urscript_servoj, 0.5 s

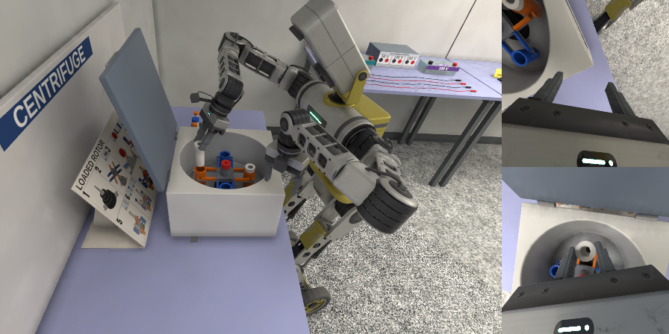R joints 114 33 -102 113 -99 75 76, 472 -85 1001, 47 5 -88, 10 -99 0, 35. L joints 115 51 -92 134 -67 92 -63, 289 160 1002, 0 0 -100, -57 82 0, 80. Torso joints 357. Base. Camera 644 703 1585, -32 -70 -64, -94 34 10
servoj([1.9851, 0.5847, -1.7859, 1.9757, -1.7225, 1.3123, 1.3199]) # right
rq_move(173) # right
servoj([2.0027, 0.8956, -1.6095, 2.3349, -1.1696, 1.6026, -1.0945]) # left
rq_move(69) # left
set_torso([0.357])
set_base([0.000, 0.000, 0.0000])

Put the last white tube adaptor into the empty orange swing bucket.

servoj([1.9623, 0.5807, -1.7951, 1.9805, -1.7499, 1.2944, 1.3290]) # right
rq_move(187) # right
set_base([0.000, 0.000, -0.0001])
